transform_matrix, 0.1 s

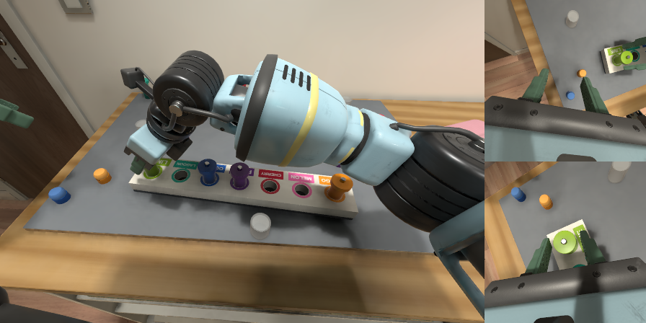R 463 247 86, 9 62 -78, 98 -18 -3, 49. L 440 444 180, 46 -21 -86, -41 -91 0, 55. Base. Head 10 46. Camera 219 14 367, 68 12 -72, 17 -98 0
right matrix: 0.155 0.984 0.090 0.463 0.767 -0.177 0.617 0.247 0.623 -0.027 -0.782 0.086; gripper: 0.049
left matrix: 0.785 -0.412 0.463 0.440 -0.355 -0.911 -0.209 0.444 0.508 0.000 -0.862 0.180; gripper: 0.055
base: 0.000 0.000 0.000
head: 0.175 0.803

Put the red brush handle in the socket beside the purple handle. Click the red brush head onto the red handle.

right matrix: 0.219 0.967 0.132 0.472 0.758 -0.254 0.600 0.229 0.614 -0.031 -0.789 0.119; gripper: 0.045
left matrix: 0.777 -0.396 0.490 0.467 -0.339 -0.918 -0.204 0.425 0.530 -0.007 -0.848 0.177
head: 0.175 0.801
